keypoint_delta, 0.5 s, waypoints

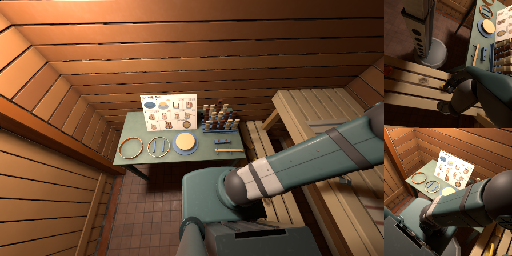R 590 682 144, 54 80 -24, -74 60 32, 31, tips 15 24 124, 24 70 126, 7 70 126. Base. Head -4 58. Camera 1744, 0 85 53, 100 0 0

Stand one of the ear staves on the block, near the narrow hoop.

R404494624504511596495506547t500500500i500501500m500500500 B500500500
